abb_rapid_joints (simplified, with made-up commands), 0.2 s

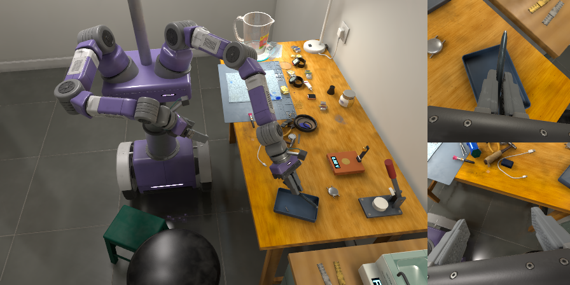R joints 15 89 78 83 114 -62 -56, 450 195 197, -19 68 -71, 89 42 16, 94. L joints 37 64 22 54 97 -30 58, 668 518 92, 53 39 -75, 59 -81 0, 10. Torso joints 209. Camera 1274 181 1057, -66 6 -75, 11 99 -2
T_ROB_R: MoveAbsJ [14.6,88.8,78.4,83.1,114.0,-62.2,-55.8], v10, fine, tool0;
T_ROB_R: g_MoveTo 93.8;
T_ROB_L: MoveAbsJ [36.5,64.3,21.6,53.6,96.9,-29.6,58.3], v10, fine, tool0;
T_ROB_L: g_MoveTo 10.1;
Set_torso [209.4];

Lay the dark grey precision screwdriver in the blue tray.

T_ROB_L: MoveAbsJ [36.5,64.4,21.4,53.7,96.7,-29.4,58.5], v10, fine, tool0;
T_ROB_L: g_MoveTo 0.3;
